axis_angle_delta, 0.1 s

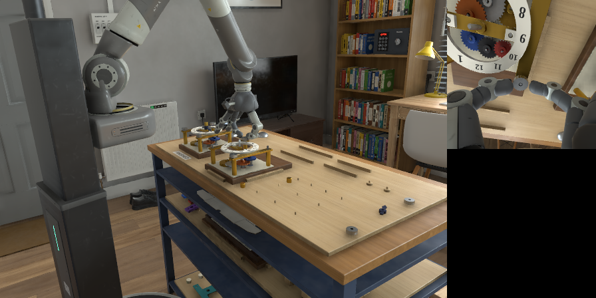R 518 -94 107, 0 0 -100, 1 100 0, 24, tips 0 -25 158, 30 124 157, 0 22 160, -30 125 157. Base. Camera -375 -1000 461, 63 72 -30, 74 -67 -5

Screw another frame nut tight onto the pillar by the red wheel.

position: -0.1 0.0 0.0; rotation: 0.00 0.00 1.00 28.0; gripper: 2.4; thumb: 0.0 0.0 0.0; index: 0.0 0.0 0.0; middle: 0.0 -0.1 0.0; ring: 0.0 -0.1 0.0
base: 0.0 0.0 0.0
